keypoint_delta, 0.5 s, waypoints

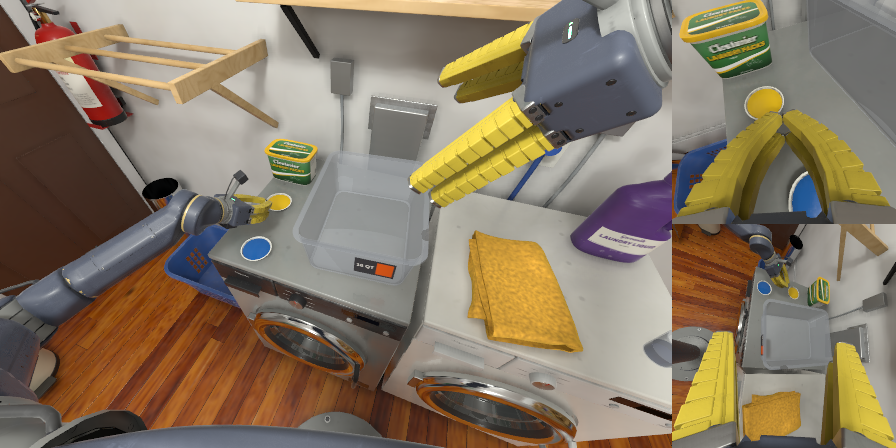R 110 149 265, -47 72 50, 33 -38 86, 110. L -211 549 569, 46 58 67, 82 1 -57, 0. Camera 634, 0 74 67, 100 0 0

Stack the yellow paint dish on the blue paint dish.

R500500500 L505505565538500477444499532
